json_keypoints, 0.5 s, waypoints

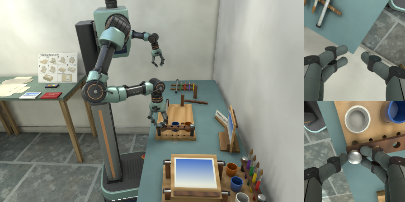R 225 -317 101, 0 0 -100, 90 -43 0, 21, tips 0 -20 144, 12 18 146, -12 18 146. L 372 423 192, 15 3 -99, -97 -21 -15, 22, tips 0 20 146, 12 -19 147, -12 -19 146. Base. Camera 83 -1253 767, 11 87 -48, 99 -16 -6
{"right": {"points": [225.9, -317.1, 221.2, 207.0, -308.7, 101.3, 243.7, -326.0, 101.2], "thumb": [0.0, -19.5, 144.3], "index": [11.5, 18.0, 146.2], "middle": [-11.5, 18.2, 146.3]}, "left": {"points": [354.9, 418.9, 310.5, 352.3, 418.4, 188.7, 392.7, 427.1, 195.0], "thumb": [0.0, 20.0, 145.5], "index": [11.5, -18.9, 146.8], "middle": [-11.5, -18.9, 146.4]}, "base": [0.0, 0.0, 0.000]}

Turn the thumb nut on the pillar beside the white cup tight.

{"right": {"points": [225.1, -318.6, 221.2, 210.7, -332.3, 101.3, 239.4, -306.3, 101.1], "thumb": [0.0, -17.4, 143.7], "index": [11.5, 17.5, 146.9], "middle": [-11.5, 18.2, 146.2]}, "left": {"points": [354.4, 418.8, 310.7, 351.9, 418.3, 189.0, 392.1, 427.0, 195.2], "thumb": [0.0, 19.8, 145.7], "index": [11.5, -18.9, 146.7], "middle": [-11.5, -19.1, 146.3]}, "base": [-0.2, 0.6, 0.000]}
